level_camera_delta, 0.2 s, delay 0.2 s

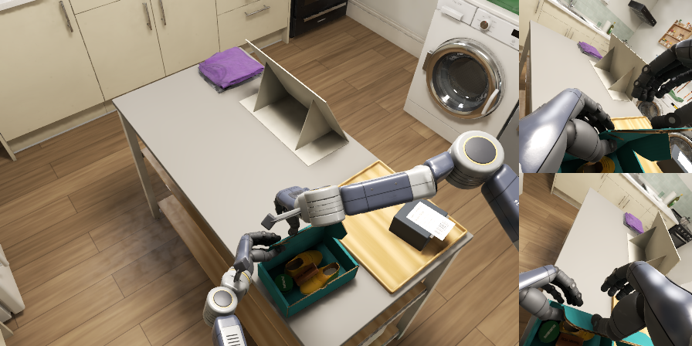R 63 862 581, -1 100 0, -36 -1 93, 39, tips 16 22 124, 21 76 125, 4 76 125, -13 77 122, -27 79 109. L 39 937 573, 85 31 43, 45 0 -89, 11, tips 13 -28 125, 21 -52 124, 4 -55 124, -12 -57 121, -28 -54 110. Base. Camera 1111, 0 76 65, 100 0 0

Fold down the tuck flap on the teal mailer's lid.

R508533489500500499511t498489500i500501500m500500500r500499500l500499500 L498498501500499500489t504481495i500503499m500502500r500501500l500502499 B500500500
